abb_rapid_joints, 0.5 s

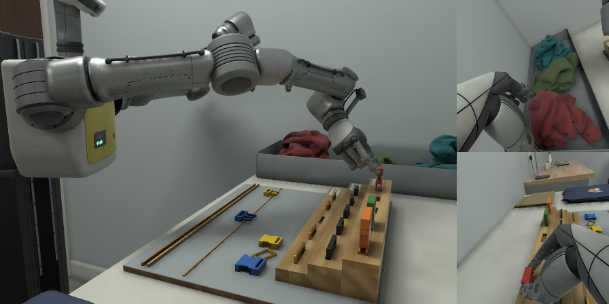R joints 101 16 -102 39 -110 100 -10, 805 -123 120, 63 -28 -73, -43 -90 -3, 14, tips 15 28 134, 17 67 135, 7 49 67, -11 47 60. L joints 61 73 -22 124 75 -100 56, 591 326 294, 0 0 -100, -100 0 0, 104, tips 9 10 133, 25 -112 135, 6 -113 135, -11 -113 131. Torso joints 592. Base. Camera 490 -987 329, -3 98 -19, 100 3 0
T_ROB_R: MoveAbsJ [100.8,15.7,-102.0,38.9,-110.0,100.2,-10.3], vmax, fine, tool0;
T_ROB_R: g_MoveTo 13.9;
T_ROB_R: Set_thumb [14.8,27.7,134.2];
T_ROB_R: Set_index [16.8,66.7,135.4];
T_ROB_R: Set_middle [7.2,48.9,67.3];
T_ROB_R: Set_ring [-11.0,46.7,60.1];
T_ROB_L: MoveAbsJ [60.9,73.0,-22.4,123.8,75.1,-100.4,56.0], vmax, fine, tool0;
T_ROB_L: g_MoveTo 103.7;
T_ROB_L: Set_thumb [8.8,9.9,133.1];
T_ROB_L: Set_index [24.9,-112.5,134.8];
T_ROB_L: Set_middle [6.5,-112.6,135.3];
T_ROB_L: Set_ring [-11.4,-113.3,131.3];
Set_torso [591.6];
Set_base [0.0,0.0,0.0];

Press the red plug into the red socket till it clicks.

T_ROB_R: MoveAbsJ [100.5,15.4,-102.0,38.5,-110.0,99.9,-10.4], vmax, fine, tool0;
T_ROB_R: g_MoveTo 0.2;
T_ROB_R: Set_thumb [18.7,65.5,120.4];
T_ROB_R: Set_index [23.1,31.4,118.3];
T_ROB_R: Set_middle [7.2,49.0,67.6];
T_ROB_R: Set_ring [-11.1,47.4,59.8];
T_ROB_L: MoveAbsJ [60.9,72.9,-22.5,123.7,75.1,-100.4,55.9], vmax, fine, tool0;
